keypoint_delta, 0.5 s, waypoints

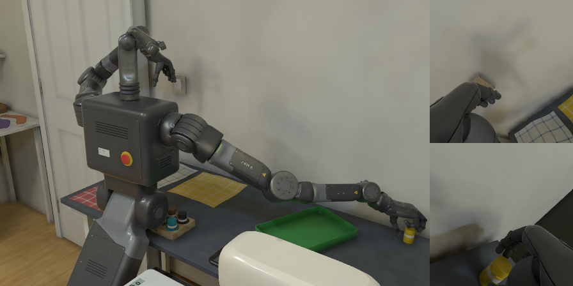R 665 786 1257, 34 94 -2, 94 -35 -6, 46, tips 15 17 124, 24 78 126, 6 78 125, -10 40 66, -22 39 60. L -217 387 1797, 0 100 0, -62 0 -78, 96, tips 15 12 123, 21 -106 124, 4 -106 125, -13 -107 122, -28 -104 102. Base. Camera 831, 0 35 94, 100 0 0

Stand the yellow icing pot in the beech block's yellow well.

R500501500517493499483506502t500508500i500489500m500490500r500500500l500500500 L499500500501501499499500500 B500500500
